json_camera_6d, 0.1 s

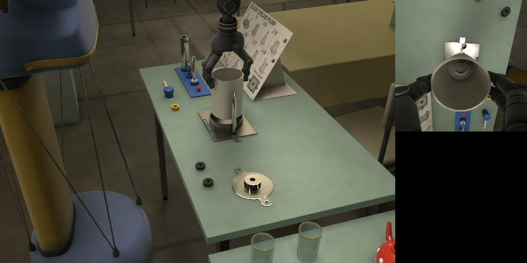R 102 -182 1526, 2 83 55, -96 17 -21, 103, tips 0 -65 177, 15 60 178, -15 61 178. Base. Camera 876, -3 -83 -55
{"arm": {"position": [0.102, -0.182, 1.526], "rotation": [0.267, 0.526, -0.807, -0.963, 0.166, -0.211], "gripper": 0.103, "thumb": [0.000, -0.065, 0.177], "index": [0.015, 0.060, 0.178], "middle": [-0.015, 0.061, 0.178]}, "base": [0.000, 0.000, 0.000]}

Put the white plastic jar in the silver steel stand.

{"arm": {"position": [0.101, -0.180, 1.528], "rotation": [0.268, 0.528, -0.806, -0.963, 0.168, -0.210], "gripper": 0.089, "thumb": [0.000, -0.034, 0.175], "index": [0.015, 0.034, 0.176], "middle": [-0.015, 0.035, 0.176]}, "base": [0.000, 0.000, 0.000]}
